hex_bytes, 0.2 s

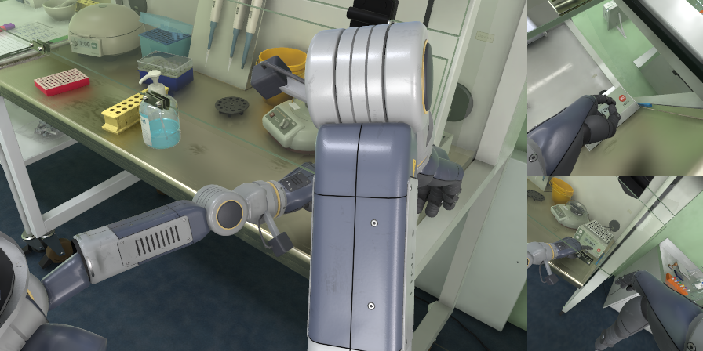R 128 337 380, 0 100 0, 63 0 77, 96, tips 15 -12 123, 21 106 124, 4 106 125, -13 107 122, -28 104 102. L 144 544 661, 59 73 34, -63 68 -36, 0, tips 33 -78 94, 28 -110 121, 5 -40 64, -10 -38 58, -22 -38 55. Camera 1348, 1 59 81, 100 -2 0

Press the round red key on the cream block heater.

8008018008008008000008008008008008008008008008008008008008008008008D07658AF82380B832FFF800800800800800800800800800800800800800800800
